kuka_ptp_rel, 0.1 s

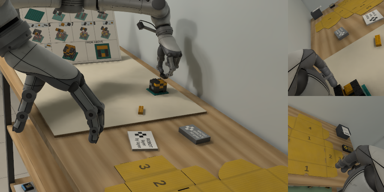R joints 61 110 -49 118 -86 60 -148, 492 -400 280, 0 0 -100, 100 0 0, 104, tips 9 -10 133, 25 112 135, 7 113 135, -11 113 131. L joints 61 65 -54 63 117 -69 -55, 714 452 78, -5 -5 -100, -53 85 -2, 14, tips 16 -30 122, 18 -70 124, 7 -49 68, -11 -46 60. Torso joints 670. Base. Camera 619 -997 598, 2 92 -39, 100 2 8

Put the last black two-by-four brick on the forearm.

L: PTP_REL {A1 0.01, A2 -0.56, A3 0.13, A4 -1.07, A5 0.17, A6 -0.49, A7 -0.41}
L: GRIP(0.0)
